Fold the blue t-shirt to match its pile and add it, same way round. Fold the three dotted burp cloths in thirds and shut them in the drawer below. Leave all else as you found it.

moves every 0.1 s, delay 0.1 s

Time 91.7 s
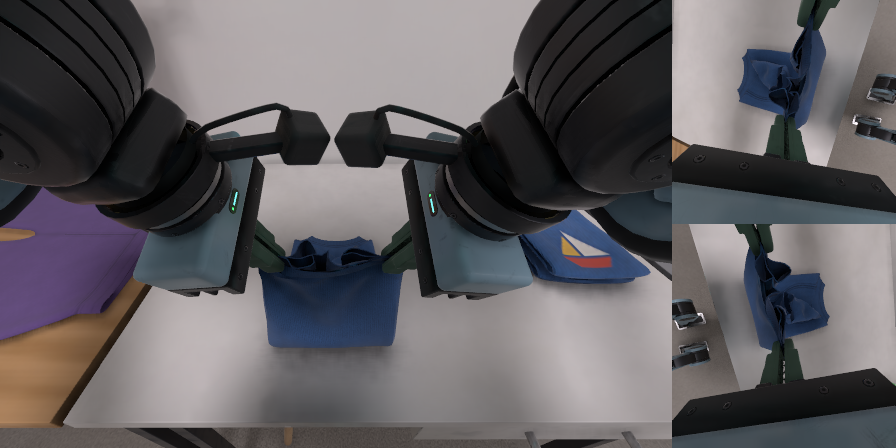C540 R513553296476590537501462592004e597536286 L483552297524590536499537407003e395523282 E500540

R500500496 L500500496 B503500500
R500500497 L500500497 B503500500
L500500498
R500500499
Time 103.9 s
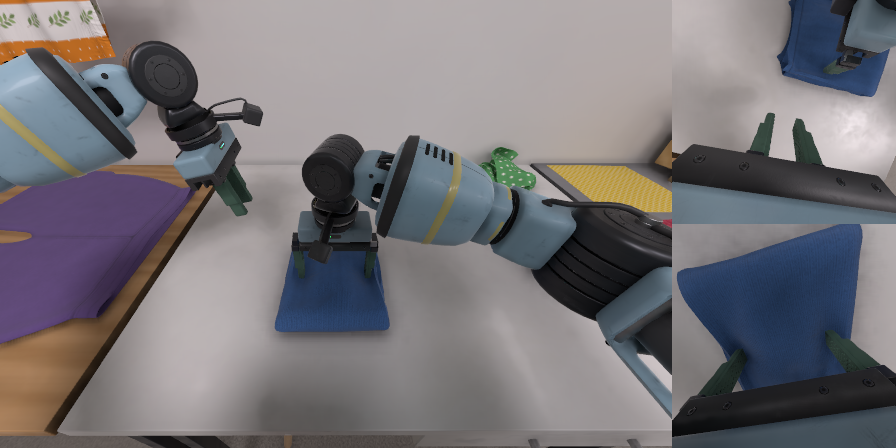C540 R498596326500600500400500501110e568550293 L459568345524597508499508400027e395536285 E500540

R500502500
hold
hold
R500501500
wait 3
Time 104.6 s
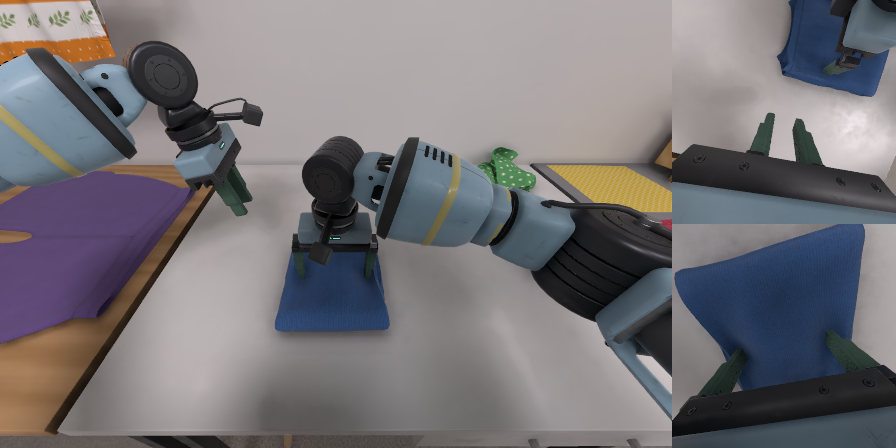C540 R498596326500600500400500501110e568550293 L459568345524597508499508400027e395536285 E500540

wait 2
R500501500
R500502500
hold
R500501500500501500500
R500502499500506500500
R500502499500512500500
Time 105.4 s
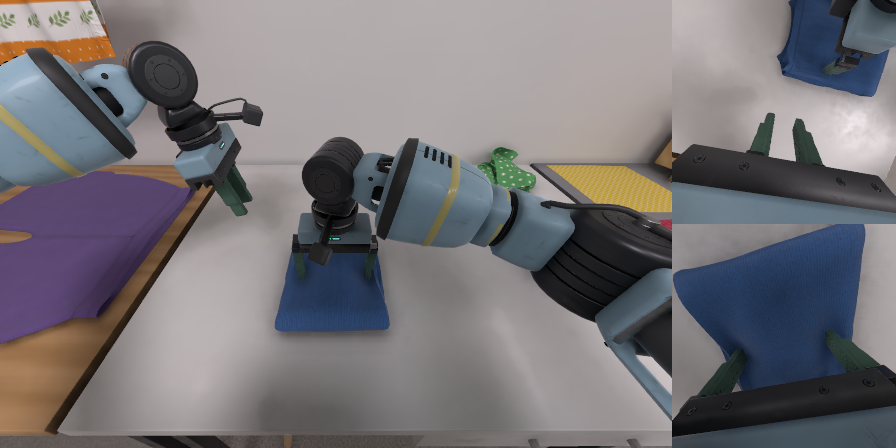C540 R498597326500600500400500505110e568551293 L459568345524597508499508400027e395536285 E500540

R500501498500515500500
R500502498500515500500
R500502498500514500500
R500502498500514500500
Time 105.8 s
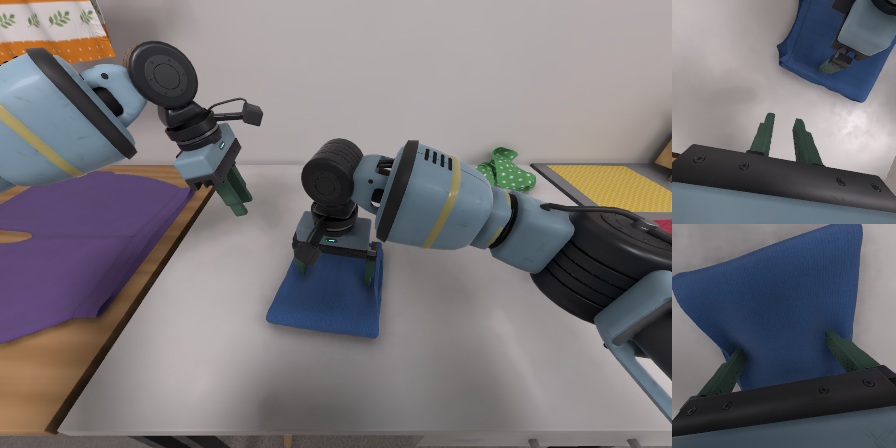C540 R498597325500600501403500526110e568551293 L459568345524597508499508400027e395536285 E500540

R500502498500515500500
R500502498500515500500
R501502497500515500500
R501502497500515500500
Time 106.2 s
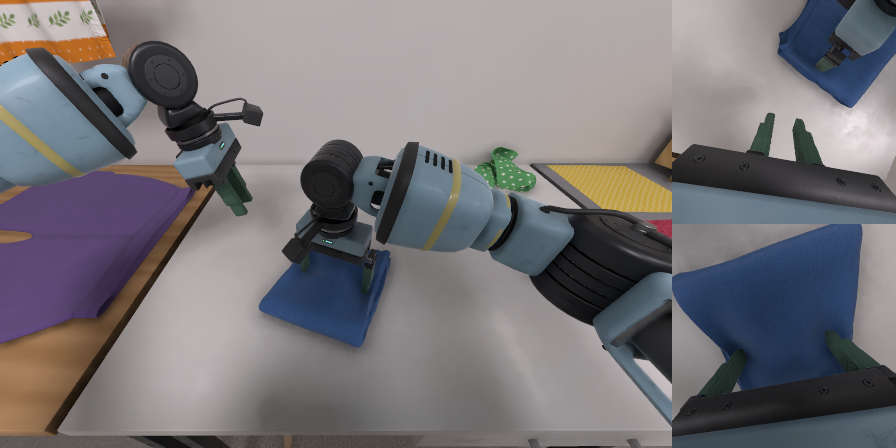C540 R498597324500600501411500546110e569552293 L459568345524597508499508400027e395536285 E500540

R500503498499515500500
R500503498499515501500
R500502498500515501500
R501502498500515500500
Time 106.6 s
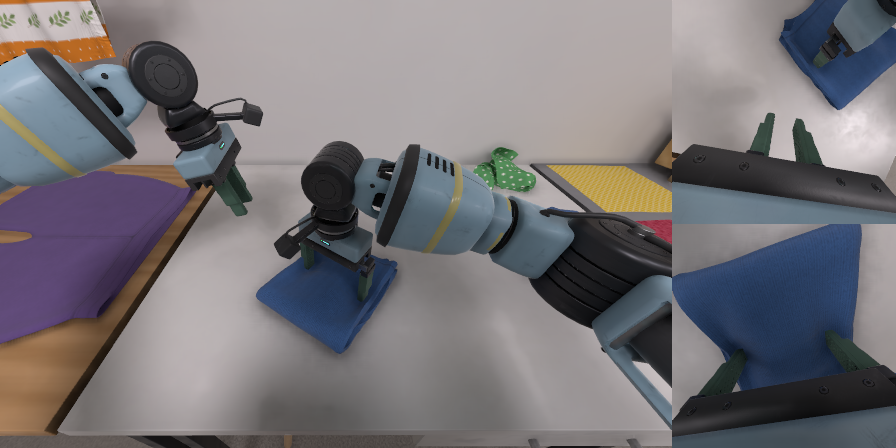C540 R498597323500600500423499564110e569553293 L459568345524597508499508400027e395536285 E500540

R500502498500515500500
R500502498500513500500
R500502498500508500500
hold
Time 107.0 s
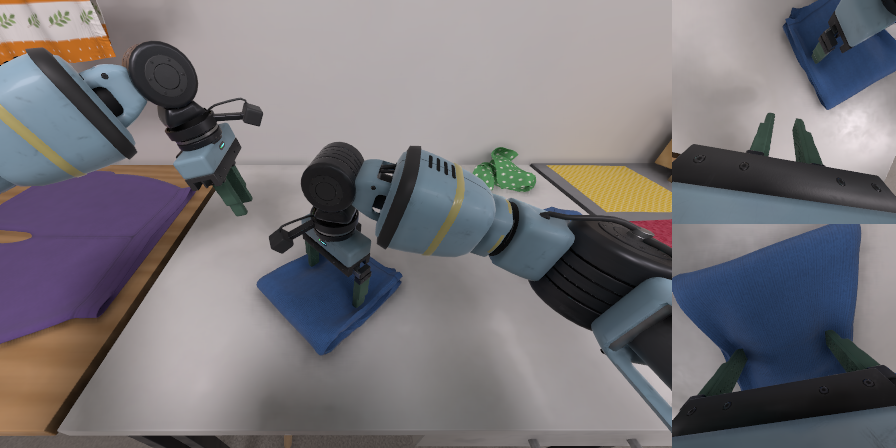C540 R498597322500600501436500577110e569554293 L459568345524597508499508400027e395536285 E500540

hold
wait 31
R501503500500503500500
R501503499499510500500
R501502498499514500500
